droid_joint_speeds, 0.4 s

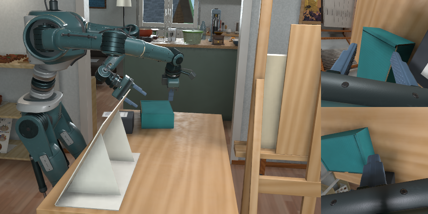R joints 92 31 -106 74 -65 63 -147, 552 -113 179, -2 37 -93, 4 -93 -38, 0. L joints 89 0 -126 116 26 -94 43, 412 -18 144, 82 -2 -57, -57 1 -82, 62. Torso joints 446. Base. Camera 450 -1683 590, 4 96 -28, 100 -3 2

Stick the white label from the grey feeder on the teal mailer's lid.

[-0.01, -0.02, 0.00, -0.04, 0.01, 0.01, -0.02, 1.00, 0.00, 0.01, 0.00, -0.02, 0.00, 0.02, -0.01, 0.44, 0.000, -0.257, -0.026, 0.000]
